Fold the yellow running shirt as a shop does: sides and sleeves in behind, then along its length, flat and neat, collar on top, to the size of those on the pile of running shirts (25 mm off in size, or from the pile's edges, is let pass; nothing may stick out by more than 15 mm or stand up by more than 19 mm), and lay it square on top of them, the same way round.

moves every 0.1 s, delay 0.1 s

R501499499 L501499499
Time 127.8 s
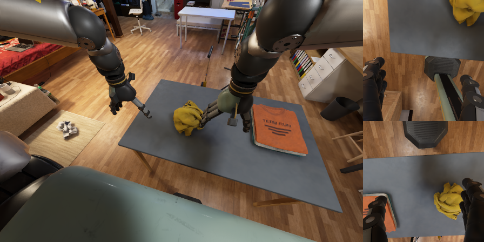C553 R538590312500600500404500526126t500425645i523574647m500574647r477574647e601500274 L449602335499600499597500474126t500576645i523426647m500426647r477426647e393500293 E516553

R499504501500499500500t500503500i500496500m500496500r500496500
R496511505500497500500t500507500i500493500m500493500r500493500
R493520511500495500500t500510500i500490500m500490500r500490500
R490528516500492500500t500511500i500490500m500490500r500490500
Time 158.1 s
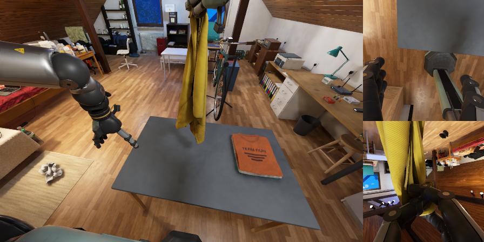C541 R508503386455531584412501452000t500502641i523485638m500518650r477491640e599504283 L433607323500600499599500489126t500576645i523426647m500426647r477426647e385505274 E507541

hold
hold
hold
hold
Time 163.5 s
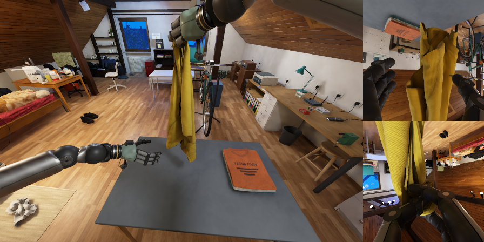C535 R497505385449531580416501446000t500502641i523485638m500518650r477491640e595506289 L463621355578542546450500586098t500560646i523444647m500444647r477444647e362575261 E503535

L493509528500514501500t500494500i500504500m500504500r500504500
L497506528500513501500t500492499i500504500m500504500r500504500
L500504523500511500500t500491499i500503500m500503500r500503500
L501502516500508500500t500499500
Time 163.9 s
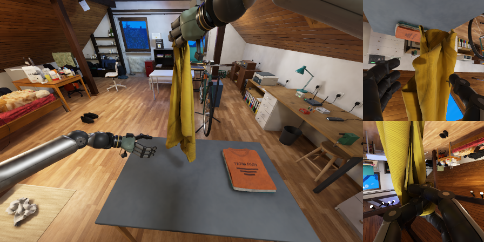C535 R497506385449531580416501446000t500502641i523485638m500518650r477491640e595506288 L459625367586542529468500595084t500554645i523452647m500452647r477452647e369580273 E503535

L501500507t500488500i500509499m500509499r500509499
L501499501t500500499i500501500m500501500r500501500
Lt500497500i500499500m500499500r500499500
hold
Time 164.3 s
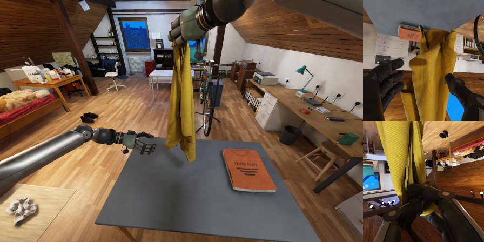C535 R497505385449531580416501446000t500502641i523485638m500518650r477491640e595506288 L459625370587542524473500596072t500547645i523457646m500457646r477457646e373580279 E503535

hold
hold
hold
hold
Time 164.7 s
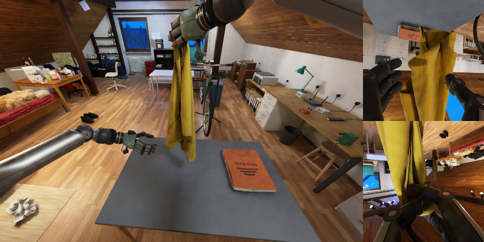C535 R497505385449531580416501446000t500502641i523485638m500518650r477491640e595506288 L459626371587542524473500596076t500548645i523454647m500454647r477454647e373580279 E503535

hold
hold
hold
hold
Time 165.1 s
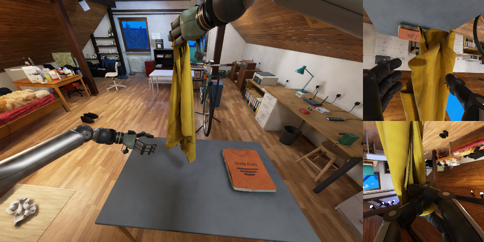C535 R497505385449531580416501446000t500502641i523485638m500518650r477491640e595506288 L459625371587542524473500596076t500548645i523454647m500454647r477454647e373580279 E503535

hold
hold
hold
hold
hold
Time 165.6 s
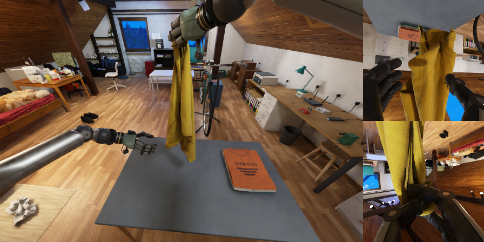C535 R497505385449531580416501446000t500502641i523485638m500518650r477491640e595506288 L459625371587542524473500596076t500548645i523454647m500454647r477454647e373580279 E503535

hold
hold
hold
hold
L506499501501502499500t500502500i500497500m500497500r500497500
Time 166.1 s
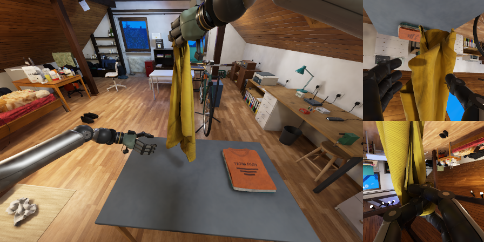C535 R497505385449531580416501446000t500502641i523485638m500518650r477491640e595506288 L459625371587542524473500596076t500548645i523454647m500454647r477454647e373580279 E503535

L512500504501505498500t500506500i500494500m500494500r500494500
L517501507500507497500t500509500i500491500m500491500r500491500
L521501509500509496500t500510500i500490500m500490500r500490500
L524501509501509496500
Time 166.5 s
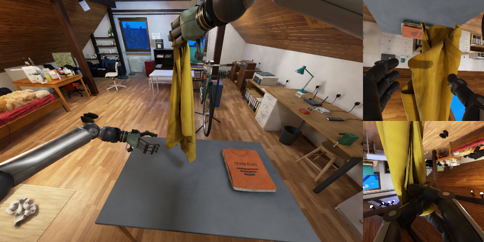C535 R497505385449531580416501446000t500502641i523485638m500518650r477491640e595506288 L465626374591538516483500599090t500555645i523446647m500446647r477446647e379582288 E503535

L525502507501508497500
L524503504501504498500
L524503502
L525504501500500500500
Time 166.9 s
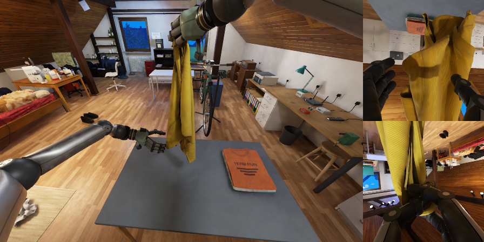C535 R497506385449531580416501446000t500502641i523485638m500518650r477491640e594506288 L474628376593534509491500600098t500558645i523443647m500443647r477443647e386583294 E503535

L524503500
L521503499
L515501499
L508500499
